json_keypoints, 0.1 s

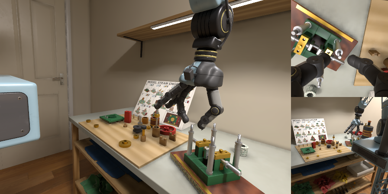R 555 -173 970, 1 9 -100, 2 100 9, 30, tips 0 -29 176, 30 125 157, 0 25 178, -30 120 161. Camera 132 -349 1096, 73 66 -15, 68 -74 5
{"arm": {"points": [554.7, -183.6, 1089.5, 554.9, -197.8, 967.8, 556.0, -148.1, 972.2], "thumb": [0.0, -28.5, 176.4], "index": [30.3, 124.9, 156.7], "middle": [0.0, 24.7, 177.9], "ring": [-30.3, 120.1, 161.0]}}

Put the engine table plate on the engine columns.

{"arm": {"points": [554.9, -183.5, 1091.1, 554.8, -196.6, 969.4, 555.8, -148.6, 973.8], "thumb": [0.0, -27.1, 176.1], "index": [30.3, 125.1, 156.5], "middle": [0.0, 25.5, 177.8], "ring": [-30.3, 123.3, 157.9]}}
